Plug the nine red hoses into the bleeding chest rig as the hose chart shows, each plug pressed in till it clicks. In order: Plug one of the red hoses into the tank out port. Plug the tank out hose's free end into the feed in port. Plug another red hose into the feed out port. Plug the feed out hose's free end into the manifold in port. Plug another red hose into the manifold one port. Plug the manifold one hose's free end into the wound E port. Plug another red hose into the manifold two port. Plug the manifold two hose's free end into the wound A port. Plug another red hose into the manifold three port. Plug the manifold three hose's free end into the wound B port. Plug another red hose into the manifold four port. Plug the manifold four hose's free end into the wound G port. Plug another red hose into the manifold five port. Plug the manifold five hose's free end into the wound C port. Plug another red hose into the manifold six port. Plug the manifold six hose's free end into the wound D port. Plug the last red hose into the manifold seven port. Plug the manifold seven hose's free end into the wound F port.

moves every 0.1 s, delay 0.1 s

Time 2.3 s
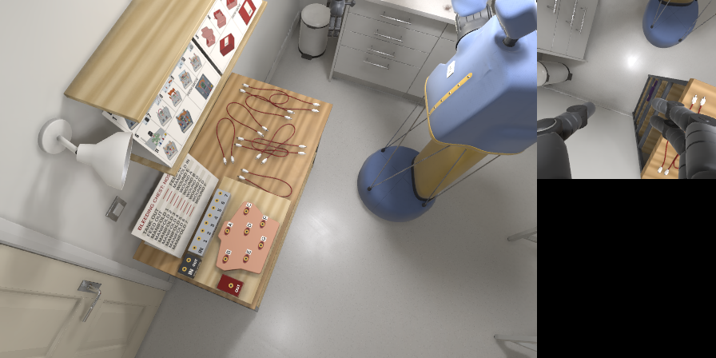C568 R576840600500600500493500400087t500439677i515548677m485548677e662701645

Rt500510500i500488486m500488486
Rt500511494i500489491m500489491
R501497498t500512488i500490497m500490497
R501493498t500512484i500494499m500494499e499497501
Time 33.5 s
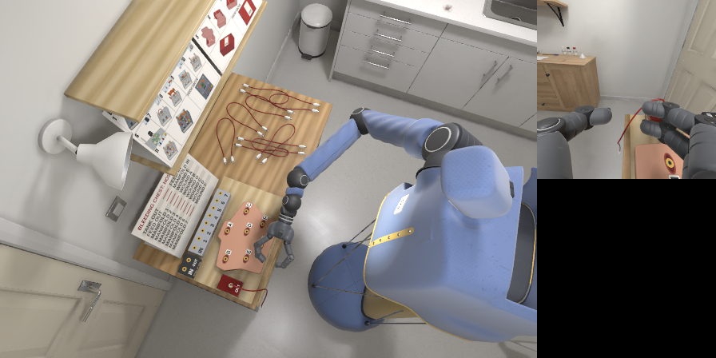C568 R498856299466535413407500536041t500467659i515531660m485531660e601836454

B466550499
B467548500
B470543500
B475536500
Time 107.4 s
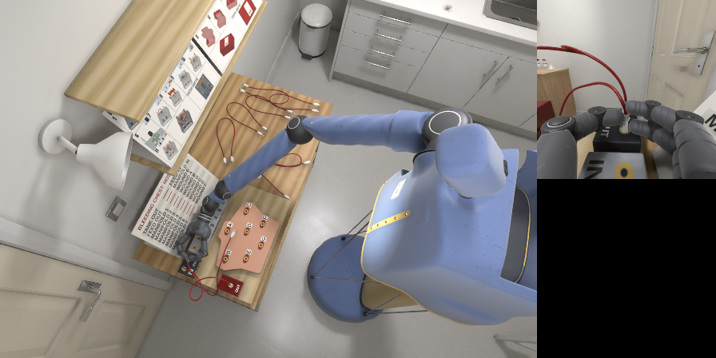C568 R407883311464515408407503536012t500481658i515513659m485518659e530811429

Rt500490501i500514501m500510501
R501496500m500504500
R502492503500501500500t500500499i500501500
R503482507501503503500
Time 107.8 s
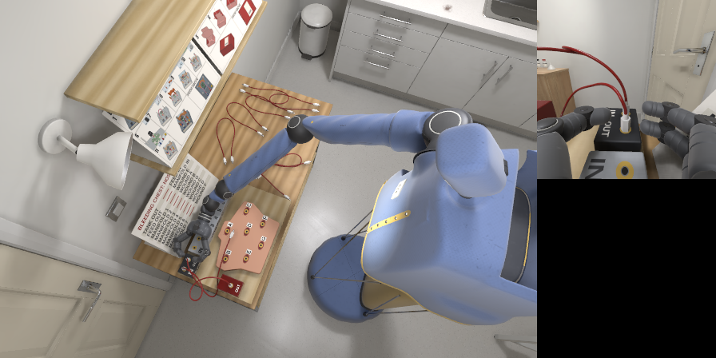C568 R407882311464515408407503537042t500467659i515531660m485531660e530810430

R505472508502507506500
R507465504504512509500e517497532
R510462499505517512500e521500531
R515458500506519513500
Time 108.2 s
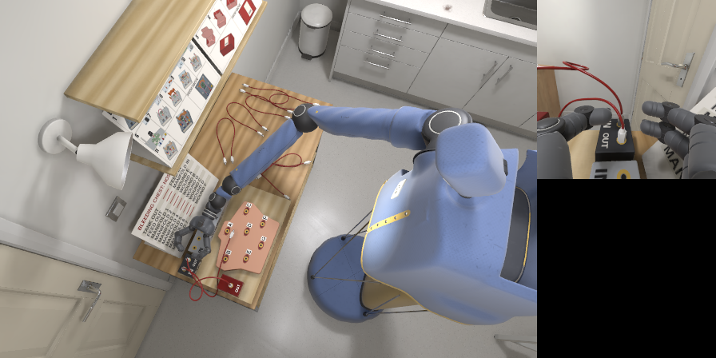C568 R409870314450515415413491549042t500467658i515531660m485531660e535809442

R521457503506520512500
R523458505507521511500e526510520
R523462505508521511500e521511511
R521467505510522509500e516514502
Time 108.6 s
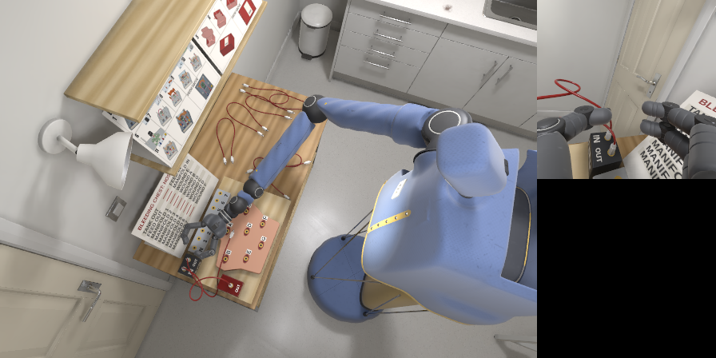C568 R417851317424512436435471571042t500467658i515531660m485532660e546811454

R519473506513523507500e510517493
R519480508515523504500e505518486
R520486510516522501500e501519480
R520497511517521496500e496517475
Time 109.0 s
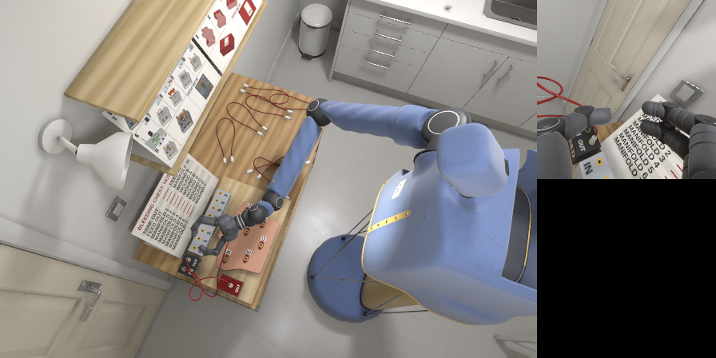C568 R425840322407516466463451579042t500467658i515531660m485532660e551816453

R520507512518520491500e489513471
R518514512517517487500e483507470
R517523512516515483500e479501471
R516528511514512480500
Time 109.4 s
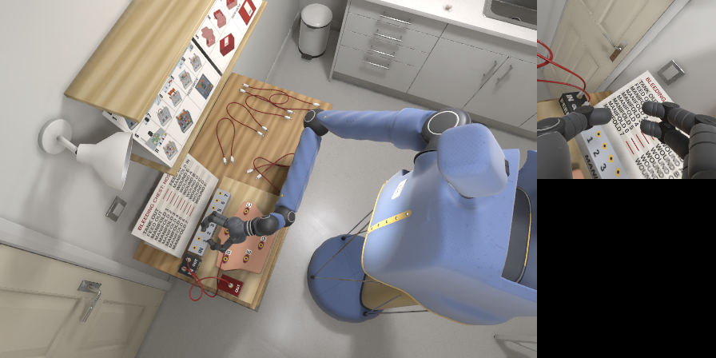C568 R434845329406535497473436572042t500467658i515531660m485532660e548821444

R514530508512509478500
R513531507510507477500
R511529506507505477500
R511526505504503478500
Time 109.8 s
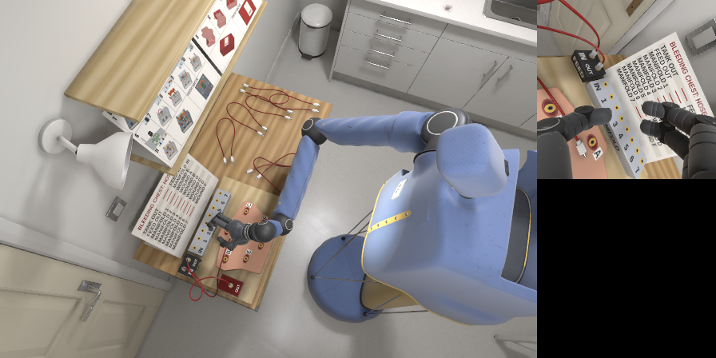C568 R440859334423562514460436565042t500467658i515531660m485532660e546825436

R510522503502501481500
R509521503501500483500
R506520502500500482500
R502520502498499481500e526532442
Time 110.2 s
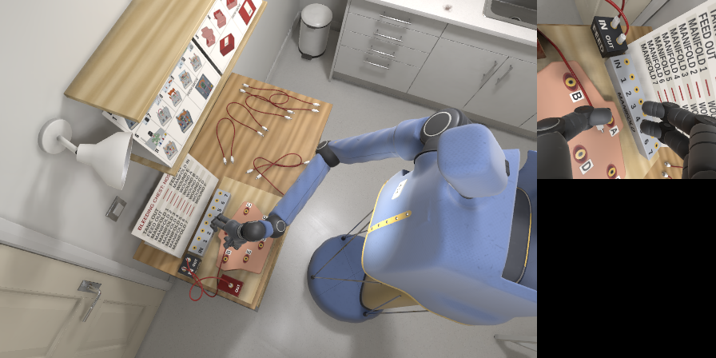C568 R445870337445582516443449564042t500467658i515531660m485532660e563845419

R501519501496497479500e522527434
R505517502494496477500e513518433
R509514501493496477500e505509440
R514516499493496481500e504505455
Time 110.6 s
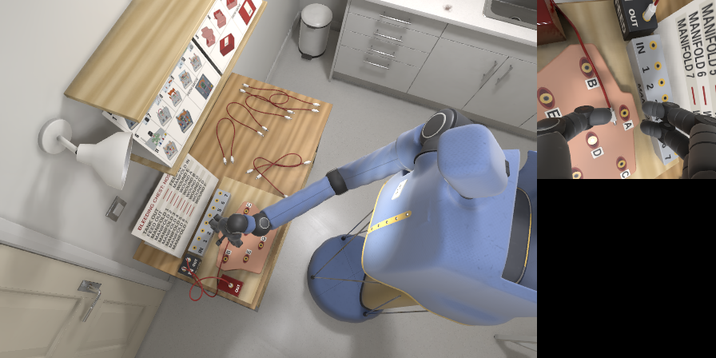C568 R448879338474596506427476564042t500467658i515531660m485532660e572857391

R515517498495497487500e504503471
R510513499498498493500
R503507499
R500503499
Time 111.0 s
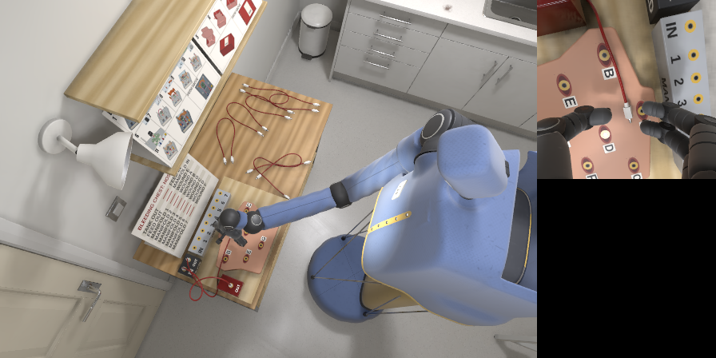C568 R453886338491600499421494561042t500467658i515531660m485532660e576859377

hold
hold
Rt500501500i500499500m500499500
R500500498t500506500i500495500m500495500
R499501498500499500500
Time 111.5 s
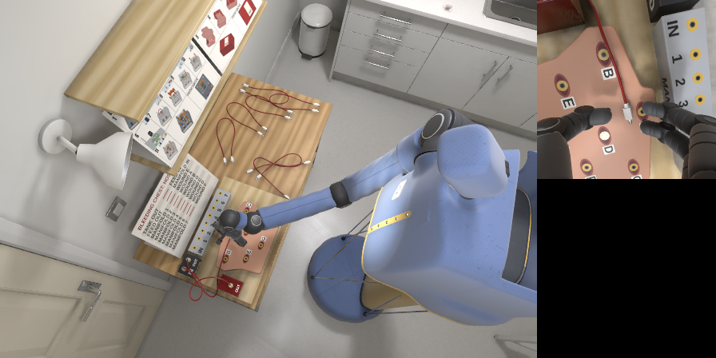C568 R453887338491600499421494562041t500468658i515531660m485531660e575859377

R498502497i500495500m500495500
R498502497500499500500t500502500i500496500m500495500
R498502498t500502500i500497500
R498502498500499500500t500498500i500499500m500500501
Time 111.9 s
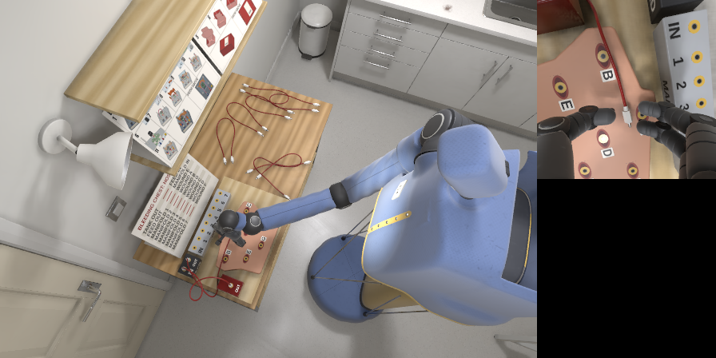C568 R452888337492600499421494561030t500473658i515525660m485525660e575859376

R499502498t500502499i500497499m500498499
R500503498t500502500i500499500m500499500
R501504499t500504499i500497499m500496499
R501505499t500500501i500500501m500499500
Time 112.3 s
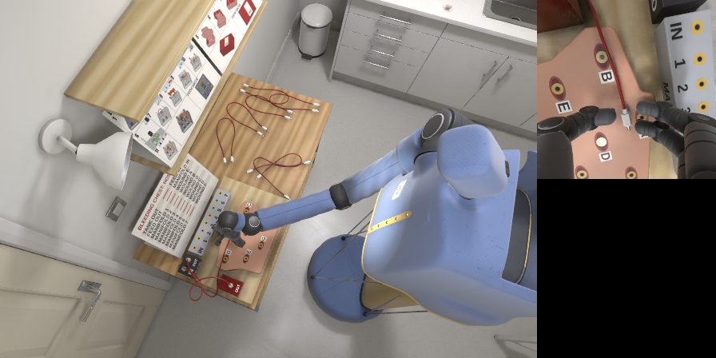C568 R451889337492600499420494560027t500474658i515523660m485523660e575859375

R500505499m500501500
R500504499t500499501
R501504499i500501500
R501504499
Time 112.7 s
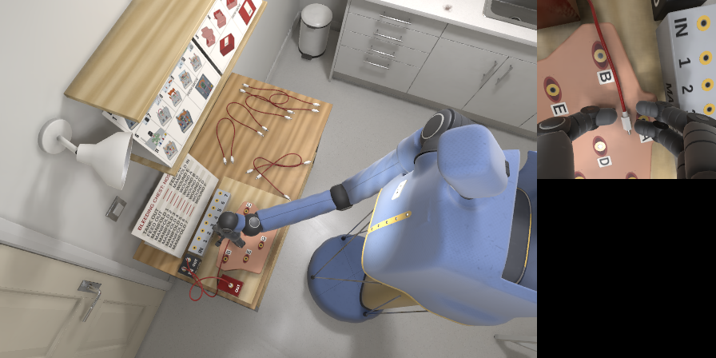C568 R451892337492600499420494560025t500475659i515523660m485523660e576859374

R500504499e498499500
R500504499e497499501
R501505499e498499500
R501505498
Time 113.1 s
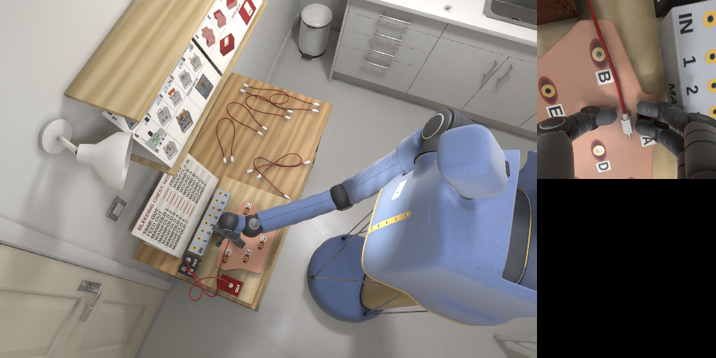C568 R451894337492600499420494560026t500475659i515523660m485523660e576859374

R500498499
hold
R500499499
hold
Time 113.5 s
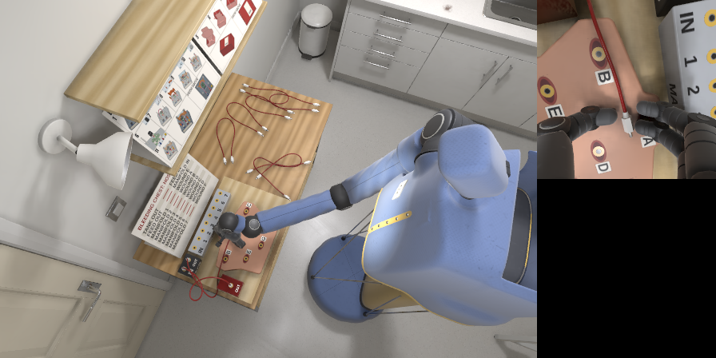C568 R451895337492600499420494560026t500475659i515523660m485523660e576859374

hold
hold
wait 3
R500499498t500505500i500495500m500496501
R500500498
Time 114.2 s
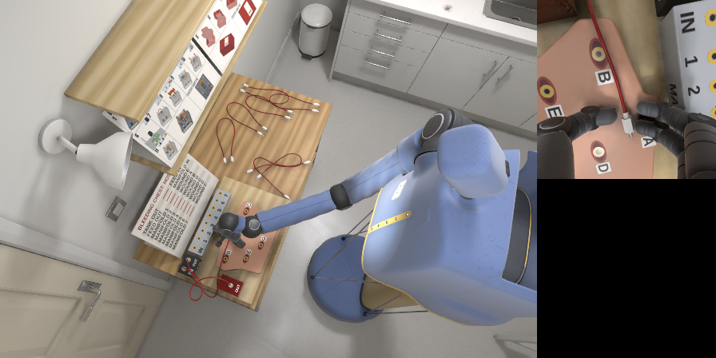C568 R451895337492600499420494560025t500475659i515523660m485523660e576859374

R500500498t500505500i500495500m500495500
Rt500503500i500495500m500494500
Rt500502500i500495500m500495500
Rt500503500i500495500m500495500
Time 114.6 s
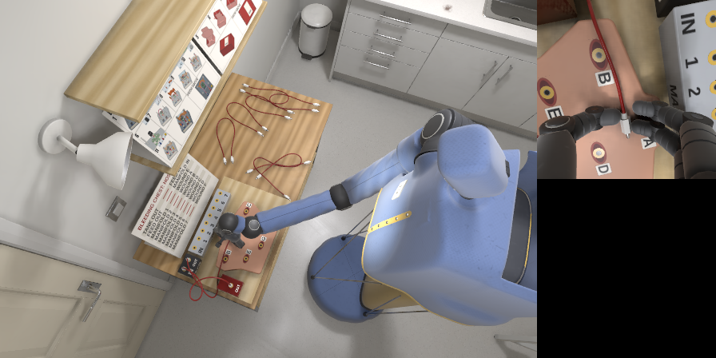C568 R451895336492600499420494560013t500481658i515517660m485517660e576859374

Rt500498500i500495500m500501500
Ri500495500
Ri500495500
R500500499t500502499i500499499m500498499
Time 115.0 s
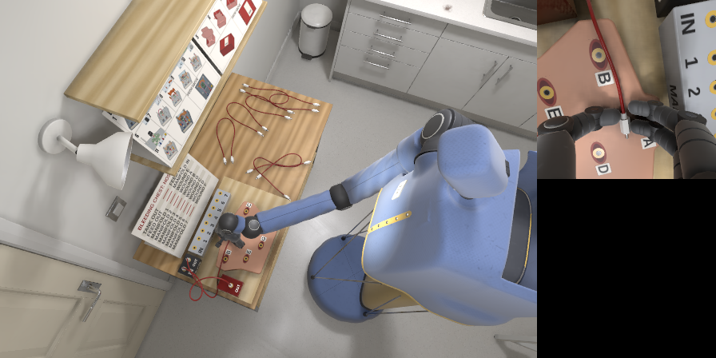C568 R451895336492600499420494560011t500480658i515511660m485517660e576859374

Rt500506498i500497498m500494498
Rt500508497i500496497m500493497
R501497499t500505498i500497498m500495498
R501495499t500504498m500495498
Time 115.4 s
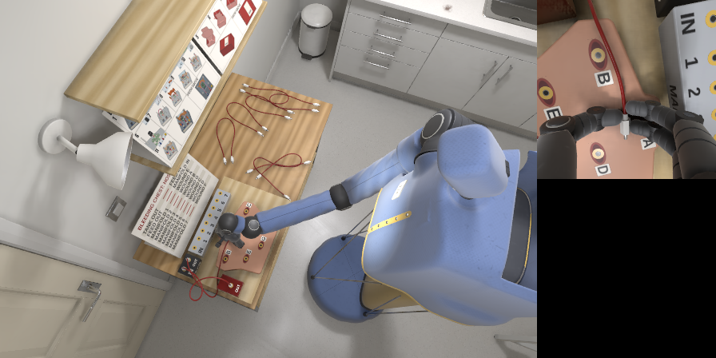C568 R451895336492600499420494560005t500483657i515508659m485515660e576859374

R501492499t500503499i500499500m500496499
R501491499t500502500
R500490499t500503500m500496499
R500491499t500504499i500498500
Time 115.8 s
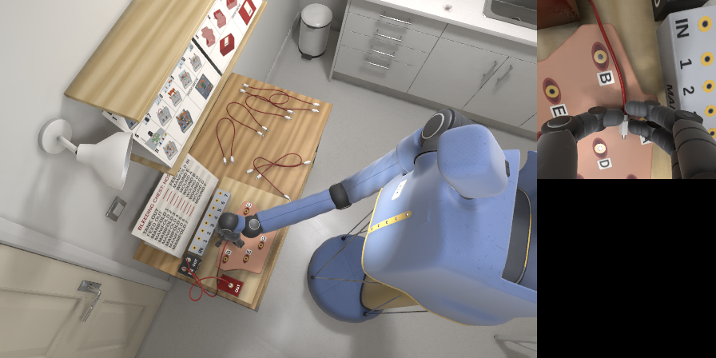C568 R451892336491600499420494560002t500485657i515507659m485513659e575859375

R501494499i500497499m500495498
Rt500505498
Ri500496499
Ri500496498m500495498
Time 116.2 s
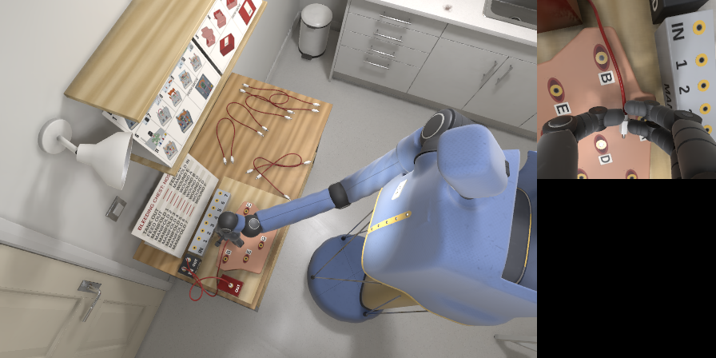C568 R451890336492600499420494560001t500486658i515506659m485512660e574858376

Rt500506497m500494498
R500497499i500496498
R500493499m500493498
R499487498500500501500t500507496i500495497m500493497
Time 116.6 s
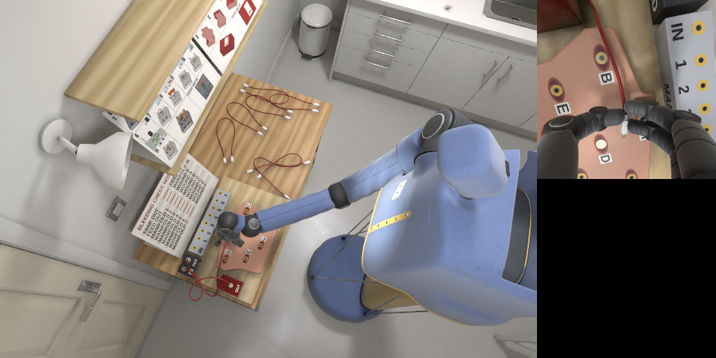C568 R451890336492600499420494560000t500486658i515506659m485512660e574858376

R498480496499502503500
R499472490496506509500t500508496i500495497m500492496
R501468484494510516500
R504466480493512520500t500509495i500494497
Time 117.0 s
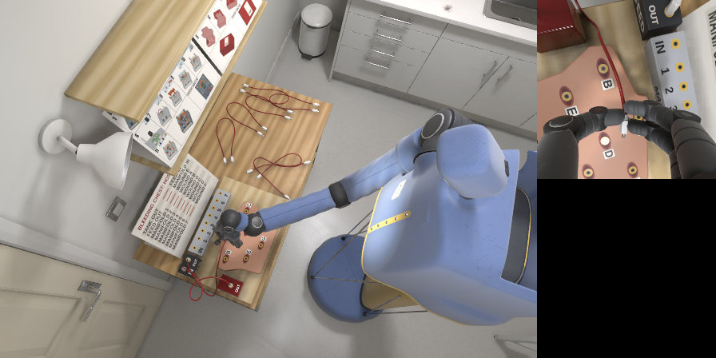C568 R450882335485599496423491563000t500486658i515506659m485512660e574858376

R507465479492513522500t500510494i500493496m500490495
R507462480493512523500t500511494i500492496m500489495
R505461482494511523500t500512493i500491495m500488494
R500461484495511524500
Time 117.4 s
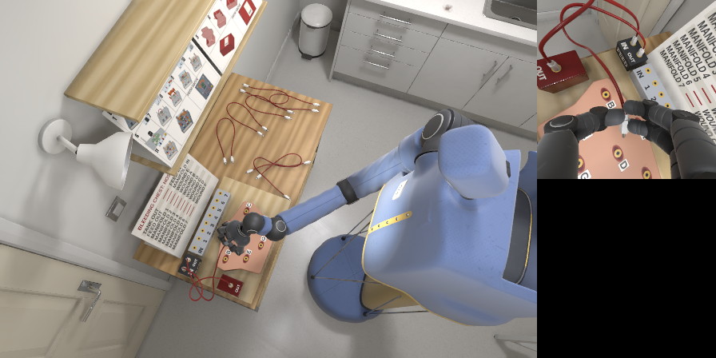C568 R452864325450586492444475579000t500487659i515504660m485512661e584862382

R494465486496511525500e481488546
R483476492494510525500t500513493e501499511
R474489496492510523500e531516477
R469502500490508520500e545521470
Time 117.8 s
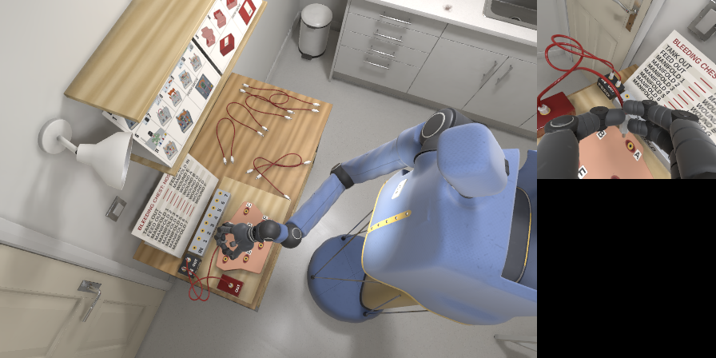C568 R447851322425566496466467588000t500487659i515504660m485512661e580859398

R468511503488505518500e543517479
R465522506486503518500e540514481
R461528508484501518500e529509487
R459533506483499516500e512503496
